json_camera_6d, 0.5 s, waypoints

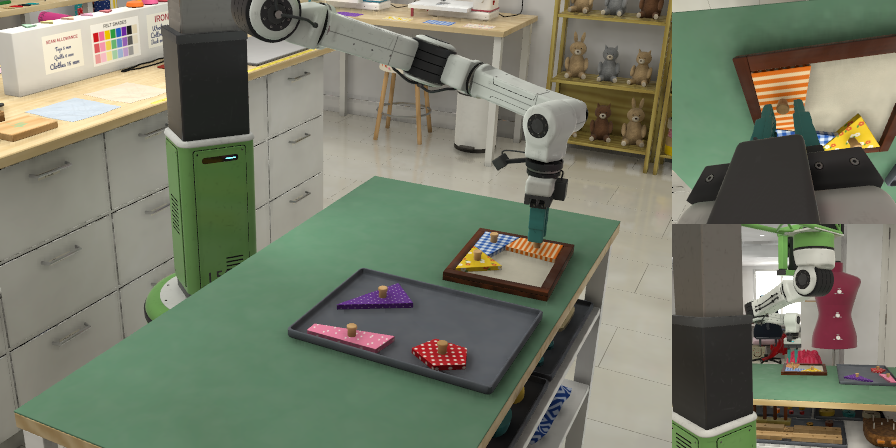R 395 17 1684, 0 92 38, -38 35 -86, 26. Base. Camera 711, 1 -92 -38
{"arm": {"position": [0.395, 0.017, 1.684], "rotation": [0.927, 0.147, -0.346, -0.376, 0.351, -0.858], "gripper": 0.026}, "base": [0.000, 0.000, 0.000]}

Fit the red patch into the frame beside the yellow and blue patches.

{"arm": {"position": [0.345, 0.013, 1.588], "rotation": [0.848, 0.209, -0.488, -0.530, 0.327, -0.782], "gripper": 0.036}, "base": [0.000, 0.000, 0.000]}
